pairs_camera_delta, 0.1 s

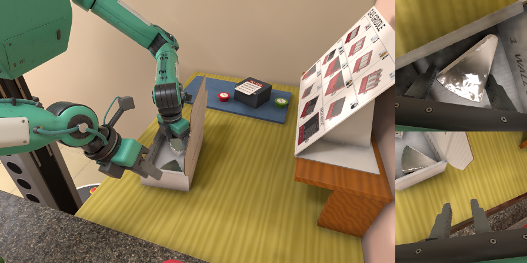R -105 92 582, 52 51 69, 80 1 -61, 30. L -70 43 920, 10 72 69, 71 43 -56, 77. Base. Camera 617, 0 -79 -61

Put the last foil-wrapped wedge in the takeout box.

R: position x=+0 y=+0 z=+0 rotation rx=-0.1 ry=+0.0 rz=+0.0 | L: position x=+0 y=-1 z=+1 rotation rx=-0.4 ry=+0.0 rz=+0.0 grip=+7 | base forward=+0 left=+0 turn_left=+0.0
